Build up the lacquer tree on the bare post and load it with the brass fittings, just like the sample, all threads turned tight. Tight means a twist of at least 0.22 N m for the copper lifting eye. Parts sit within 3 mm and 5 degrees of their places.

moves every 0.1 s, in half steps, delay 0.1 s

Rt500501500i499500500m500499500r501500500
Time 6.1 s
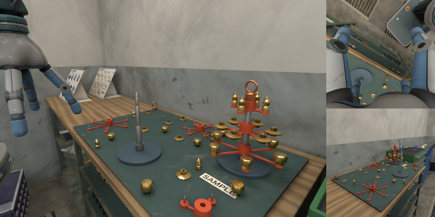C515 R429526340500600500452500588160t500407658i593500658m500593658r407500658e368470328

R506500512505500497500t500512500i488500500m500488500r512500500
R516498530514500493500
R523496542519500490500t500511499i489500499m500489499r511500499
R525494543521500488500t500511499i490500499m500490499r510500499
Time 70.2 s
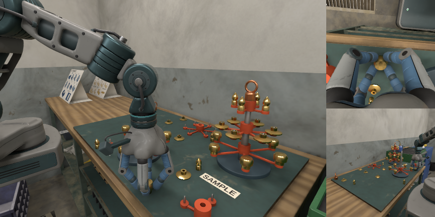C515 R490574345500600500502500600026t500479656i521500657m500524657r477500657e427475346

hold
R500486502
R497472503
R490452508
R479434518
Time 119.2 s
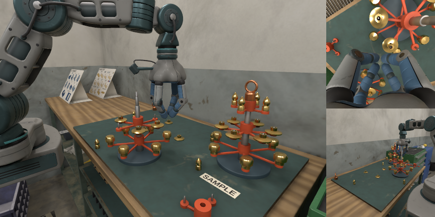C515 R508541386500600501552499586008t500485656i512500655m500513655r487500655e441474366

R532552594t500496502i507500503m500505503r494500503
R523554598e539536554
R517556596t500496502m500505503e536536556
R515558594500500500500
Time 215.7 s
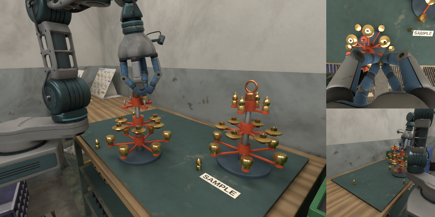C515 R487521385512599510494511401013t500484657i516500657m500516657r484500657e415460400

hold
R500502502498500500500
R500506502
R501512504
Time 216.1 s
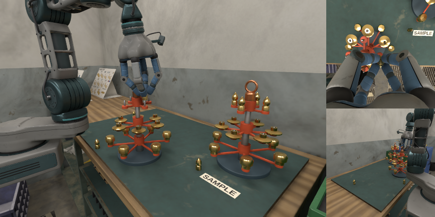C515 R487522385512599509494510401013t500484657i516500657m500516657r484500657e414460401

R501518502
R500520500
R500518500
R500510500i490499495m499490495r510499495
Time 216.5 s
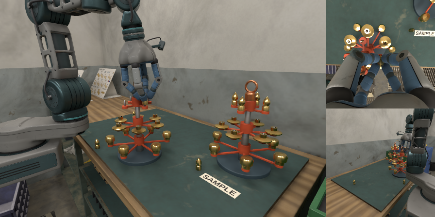C515 R487526385512599509494510401013t500484657i516500657m500516657r484500657e413461402

R500504500i490499495m499490495r510499495
Ri490499495m499490495r510499495
Ri490499495m499490495r510499495
R500500500i490499495m499490495r510499495
Ri490499495m499490495r510499495
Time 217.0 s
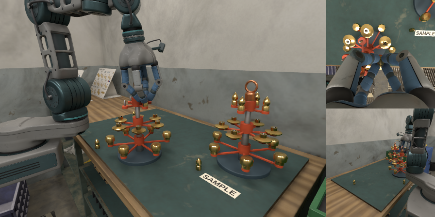C515 R487526385512599509494510401013t500484657i516500657m500516657r484500657e413461402

Rt500504498i493499496m499493496r508499496
Rt500501499i497500499m500498499r503500499
Rt500499500i501500500m500501500r499500500
Rt500497500i503500500m500503500r497500500
Rt500495500i505500500m500505500r495500500
Rt500494500i506500500m500505500r494500500
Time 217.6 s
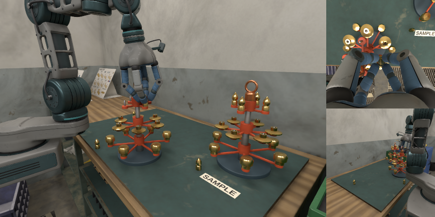C515 R487526385512599509494510401018t500482657i518500657m500519657r481500657e413461402

Rt500496500r496500500
hold
R500498500t500496500i504500500m500504500r496500500
R500488500
R500474498500502498500
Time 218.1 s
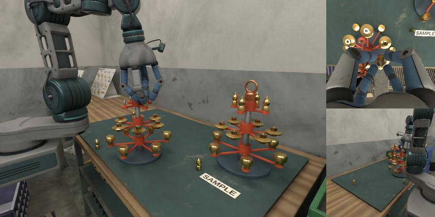C515 R487526385512599509494510401030t500475657i524500657m500524657r475500657e413461402

R508456492498508491500
R519448482497514487500
R533456473497514479500
R551474467496512474500
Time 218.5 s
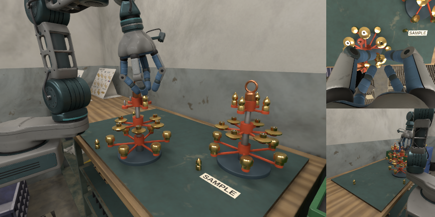C515 R490517382520598506488509401034t500473657i526500657m500526657r473500657e413461401

R567504468497512479500
R578534473497514485500
R579562477499514494500
R574578482502512500500
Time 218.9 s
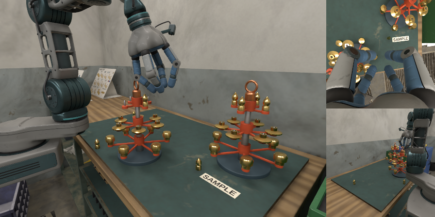C515 R503518376533594503481510402034t500473657i526500657m500526657r473500657e416460401

R567588485504512507500
R559596485504514509500
R553600485506514512500
R546602486505512513500
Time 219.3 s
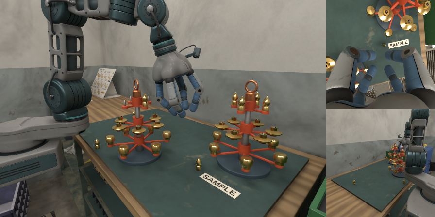C515 R517536373528596503471511405034t500473657i526500657m500526657r473500657e432462395

R541600483505514513500
R536594486506514512500
R524574493504514507500
R513554495501514504500
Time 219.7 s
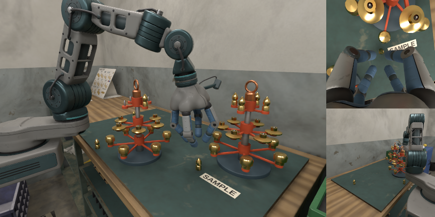C515 R526556370519598505460512409034t500473657i526500657m500526657r473500657e449468388

R504528499500508502500
hold
R500500500
hold
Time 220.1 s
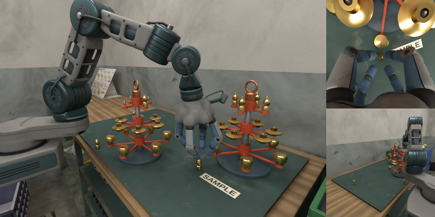C515 R528564369517598505455512412034t500473657i526500657m500526657r473500657e454471387

R500502500
R500508500
R500516502
R500526502502502500500
R498534501t500504500i495500500m500496500r505500500
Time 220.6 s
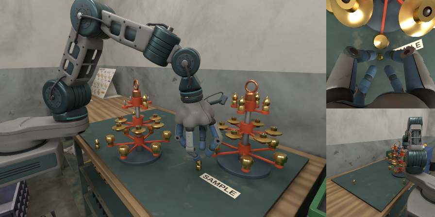C515 R528565369517598505455512412034t500473657i526500657m500526657r473500657e454471387

R498532500
R498526500t500504500i495500500m500495500
R500518500t500504500i495500500m500495500r505500500
R500512500t500504500i495500500m500495500r505500500
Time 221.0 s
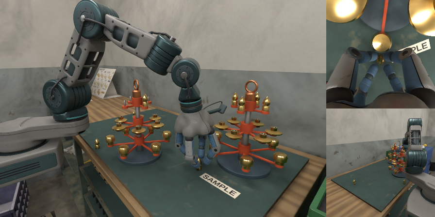C515 R527572369517598505454513412025t500478657i521500657m500522657r478500657e457473386

Rt500504500i495500500m500495500r505500500
Rt500504500i495500500m500495500r505500500
Rt500504500i495500500m500495500r505500500
Rt500501500i499500499m500499499r501500499
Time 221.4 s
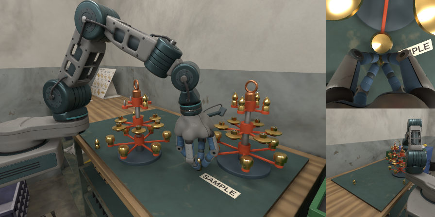C515 R527573369517598505454513412016t500482657i517500658m500517658r482500658e457474386

Rt500503498i493500496m500494496r507500496
Rt500507496i487500493m500488494r512500493
Rt500509495i484500491m500485492r516500492
hold
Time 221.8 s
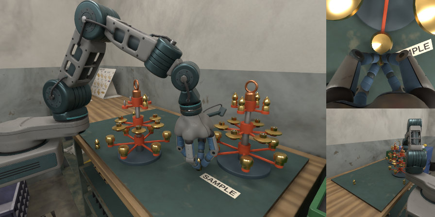C515 R527573369517598505454513412013t500483657i516500657m500515657r484500657e457474386

R500498500
R500488500i485500492
R500472502500498500500
R499446504
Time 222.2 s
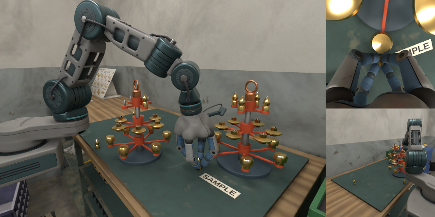C515 R527572369517598505454513412012t500484656i515500657m500515657r484500657e456473386

R498424508500494500500
R495408523500490500500
R489406540500486500500
R483420564499482498500
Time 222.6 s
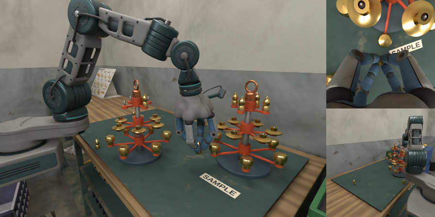C515 R527555373517598506459513410012t500484656i515500657m500515657r484500657e449468389

R479440583499480498500
R476456597500478498500
R479464602500480498500
R481466602500482500500
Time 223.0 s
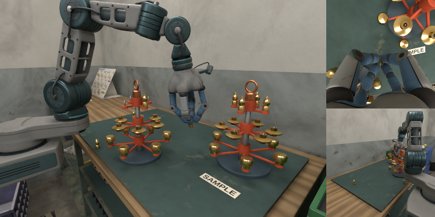C515 R523544388518598508471513405012t500484656i515500657m500515657r484500657e442465397

R486464604500484500500
R488462604500488498500
R490462604500490498500
R491462603500492500500
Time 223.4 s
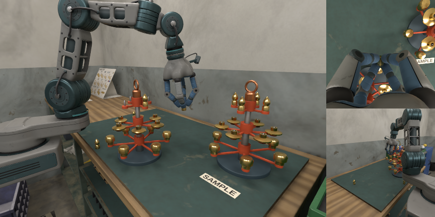C515 R519535413518598509483513402012t500484656i515500657m500515657r484500657e435463407

R491460601500492500500
R481458590500492500500
R466456574500494502500
R448456539501496502500
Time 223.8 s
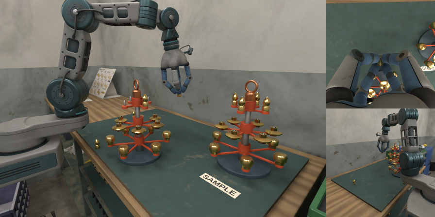C515 R516527432518598510489512401012t500484656i515500657m500515657r484500657e434463413

R434458503501496502500
R422464466
R417472442499500504500
R419480426
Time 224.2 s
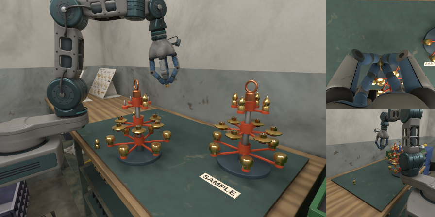C515 R500518433517598510491512401012t500484656i515500657m500515657r484500657e418460410

R424486419501500506500
R430490422
R436496424
R437506428499500504500
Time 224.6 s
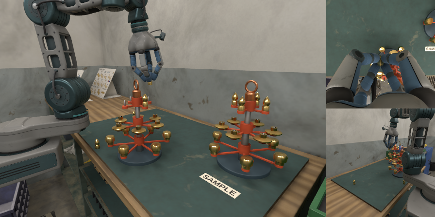C515 R486514419515598510491512401012t500484656i515500657m500515657r484500657e410461405

R440516433499498506500
R455526446
R471530465501496504500
R484526482
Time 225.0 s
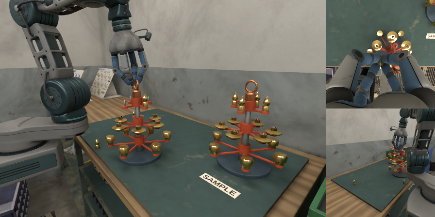C515 R474516405513599510492511401012t500484656i515500657m500515657r484500657e402463401

R494518490500498502500
R499510498
hold
hold
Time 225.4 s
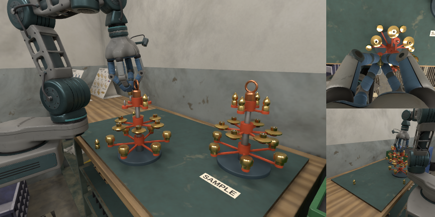C515 R472521403512599510493511401012t500484656i515500657m500515657r484500657e399464403

hold
R500504500
R498508500
R500514500
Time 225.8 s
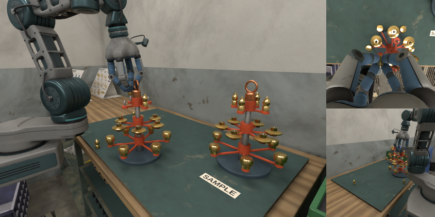C515 R472521403512599510493511401012t500484656i515500657m500515657r484500657e399464403

R500518500
R500520500
R500516500
R500510500
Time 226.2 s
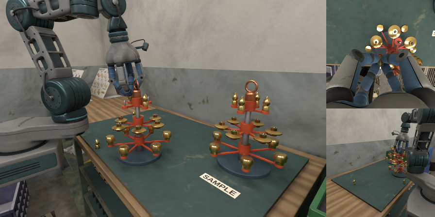C515 R472525403512599510493511401012t500484656i515500657m500515657r484500657e397465404

R500506500
hold
hold
Rt500505498i489500495m500490495r512500494
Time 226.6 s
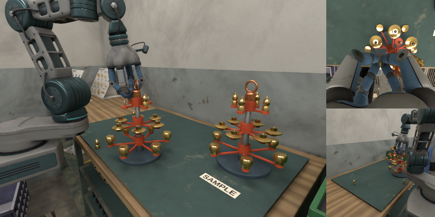C515 R472526403512599510493511401012t500484656i515500657m500515657r484500657e396465405

Rt500502499i496500498m500496498r504500498
Rt500499500i501500500m500501500r499500500
Rt500497500i503500500m500503500r497500500
Rt500495500i505500500m500505500r495500500
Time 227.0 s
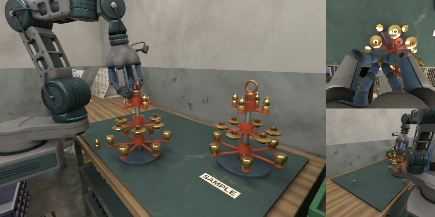C515 R472526403512599510493511401015t500482657i517500658m500517657r483500657e396465405

hold
Rt500498500i504500500m500504500r496500500
Rt500499500i503500500m500503500
R500498500t500496500i506500500m500506500r495500500
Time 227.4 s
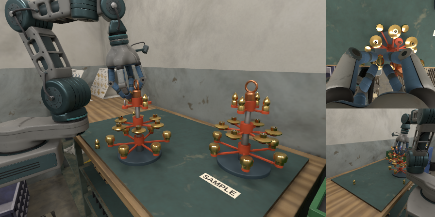C515 R472526403512599510493511401024t500478657i522500657m500521657r478500657e396465405

R500490500t500495501
R500480500
R498472501
R494468507500498500500
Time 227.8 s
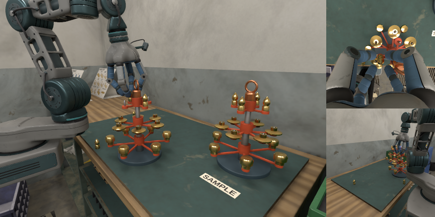C515 R472523403512599510493511401034t500473657i527500658m500526657r474500657e397465404

R481478520499492498500
R465494537497486497500i499500500
R448514556495482495500
R444532565496478493500
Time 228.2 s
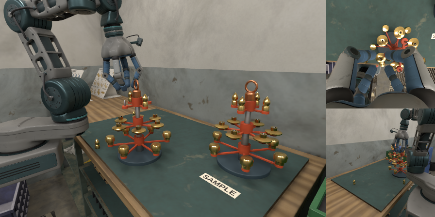C515 R465521410514599509502508400034t500473658i526500658m500527657r473500657e391467406

R448538566496478493500
R455536561495480495500
R460532558495482495500
R466530560493482494500
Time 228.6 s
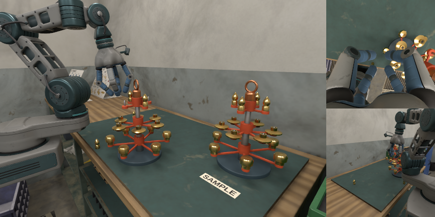C515 R456528422517598508516505402034t500473658i526500657m500527657r473500657e377473411

R468532569493480494500
R469534581493476494500
R477532591491474494500
R487532602491472496500
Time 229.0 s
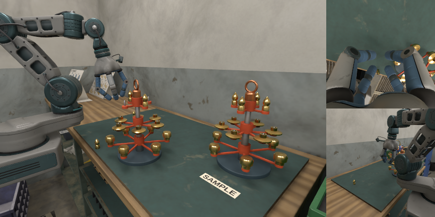C515 R449535438519598506533500405034t500473658i526500657m500527657r473500657e368472412

R496532608493472496500
R504532608495472497500
R508532607494470499500
R515534606496470499500
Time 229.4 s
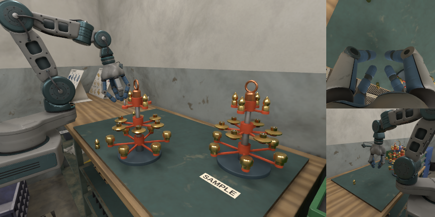C515 R448542460520598504552493415034t500473658i526500657m500527657r473500657e377464414

R519536605496470501500
R521536605498470501500
R523540604498468501500
R525544598498468501500
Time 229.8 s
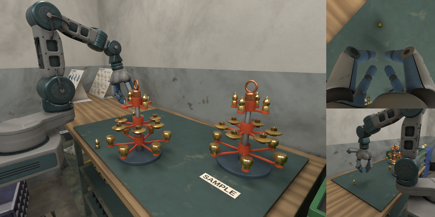C515 R452550483518598504570490429034t500473658i526500657m500527657r473500657e393460428

R522550581498468501500
R517552561498468501500
R510544535498474500500
R507532516500482498500
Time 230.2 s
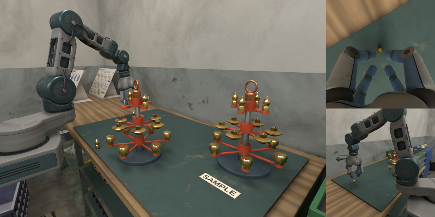C515 R456562499516599504585488449034t500473658i526500657m500527657r473500657e406464446

R503516505500490500500
hold
hold
R502500499
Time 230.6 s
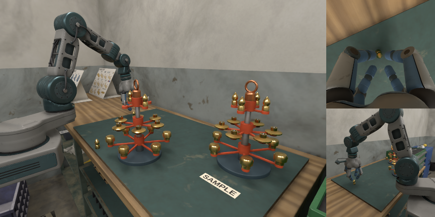C515 R456564500516599505588488453034t500473658i526500657m500527657r473500657e407464447

hold
hold
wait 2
R502500500
hold
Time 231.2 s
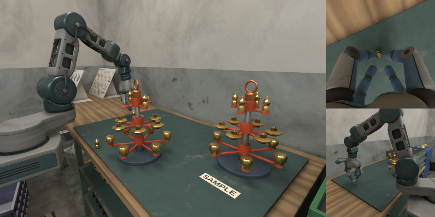C515 R456564499516599505587488453034t500473658i526500657m500527657r473500657e407464447

R500500500
hold
R500504500
R500510500
R500520500500500498500
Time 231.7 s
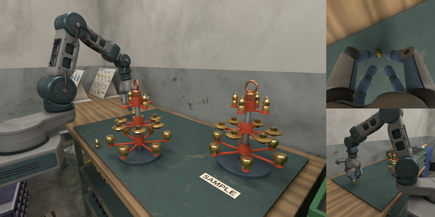C515 R456565500516599505587488453034t500473658i526500657m500527657r473500657e408465447

R500530500
R502532500t500505500i495500500m500496500r505500500
R502530500
R500522498t500506500i495500500r505500500
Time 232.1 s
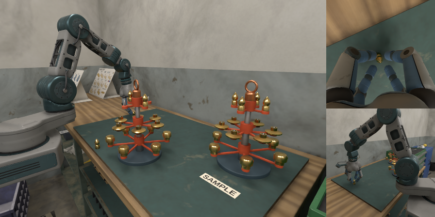C515 R457571500517598505587487453030t500476658i524500658m500525657r475500657e409466449

R500514500t500505500i495500500m500496500r505500500
R500508500t500505500i495500500m500496501r505500500
Rt500506500i495500500m500496501r505500500
Rt500506500i495500500m500495500r505500500
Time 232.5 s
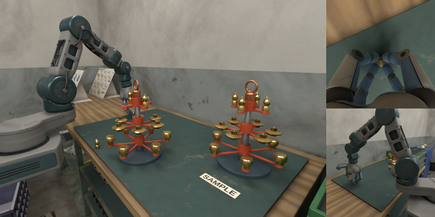C515 R457574500517598505587487453018t500483658i518500658m500520658r482500658e410467451

Rt500501500i497500500m500494500r502500500
Rt500502499i498500499m500498499r502500499
Rt500506497i492500496m500493496r508500496
Rt500510495i487500493m500488493r513500493
Rt500512494i483500491m500484491r516500491
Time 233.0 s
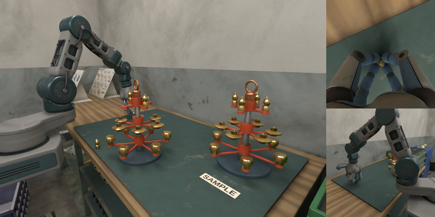C515 R457574500517598505587487453014t500485658i516500658m500518658r483500658e410467451

Rt500511494m500485492
Rr515500492
Ri485500492
R498498500t500510495
hold
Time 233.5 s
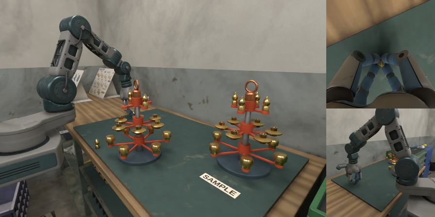C515 R457574500517598505587487453012t500486657i516500657m500517657r484500657e410466451

hold
hold
R500488500
R500472498
